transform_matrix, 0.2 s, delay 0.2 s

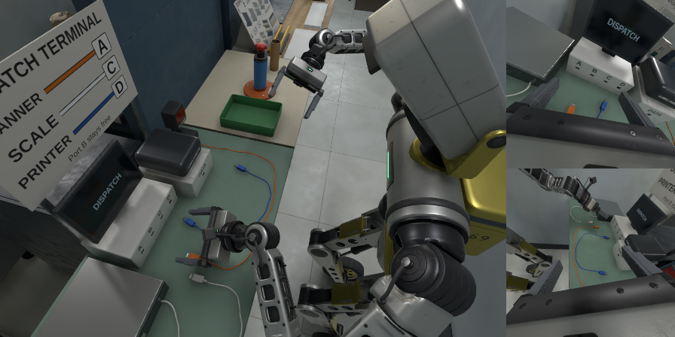R 362 -211 266, 22 84 -49, 91 0 42, 110. L 517 194 130, 89 3 -45, 13 -97 19, 110. Base. Camera 279 437 778, 18 -60 -78, -96 -29 0
right matrix: -0.352 0.909 0.225 0.362 0.536 -0.001 0.844 -0.211 0.768 0.418 -0.486 0.266; gripper: 0.110
left matrix: 0.434 0.135 0.891 0.517 0.231 -0.972 0.034 0.194 0.871 0.191 -0.453 0.130; gripper: 0.110
base: 0.000 0.000 0.000

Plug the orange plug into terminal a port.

left matrix: 0.573 0.145 0.807 0.497 0.101 -0.989 0.105 0.194 0.813 0.022 -0.582 0.094
